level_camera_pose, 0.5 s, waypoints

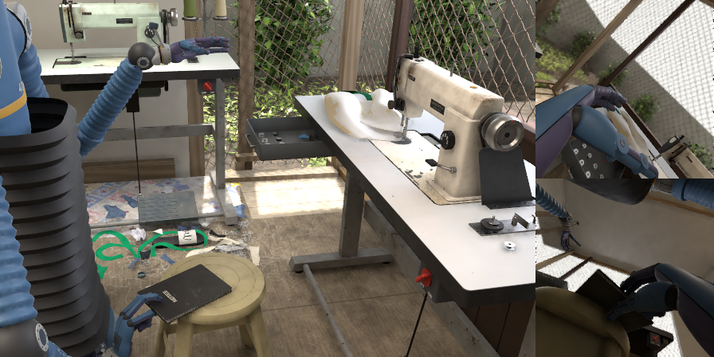R -259 916 1126, 73 -17 66, -13 -98 -12, 29, tips 15 20 145, 24 64 142, 6 64 141, -9 33 62. L -151 357 1693, 93 -6 -36, -36 3 -93, 116, tips 15 27 139, 23 -111 142, 6 -111 142, -11 -111 137. Camera 1345, 1 43 90, 100 -3 0
R435729531573483566487402488029t500500500i500500500m500500500r500500500 L462589673593494464464503407116t500500500i500500500m500500500r500500500

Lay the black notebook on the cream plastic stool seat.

R426727523574492567494400495046t500490499i500509500m500508501r500498508 L462589673593493464464503407116
